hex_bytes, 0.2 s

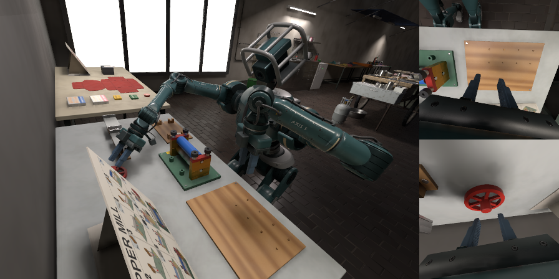R -305 463 614, -46 71 -53, 76 0 -65, 39. L 151 349 497, 1 100 0, 38 0 -93, 38. Base. Camera 522, 5 48 88, 99 -11 0

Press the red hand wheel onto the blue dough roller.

8647E68AD7F47E9809A5E800800800800800800A7C800800800
